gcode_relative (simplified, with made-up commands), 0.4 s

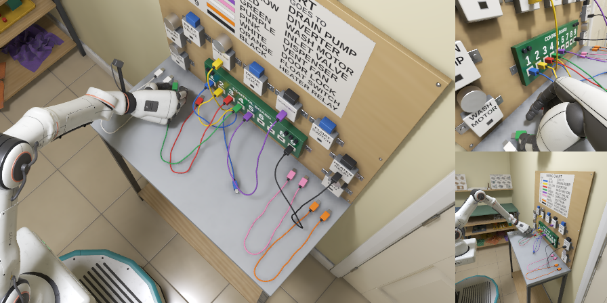R 785 211 45, 61 34 -71, 45 -89 -5, 15, tips 22 41 176, 26 92 178, 6 62 105, -14 57 94, -30 55 85. Base. Camera 362 -459 1368, 27 27 -92, 69 -72 -1

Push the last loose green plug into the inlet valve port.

G91 G1 X3.0 Y3.3 Z-2.7 A0.4 B-0.2 C4.0 S14.4
M100 (middle) -1.5 0.2 0.4
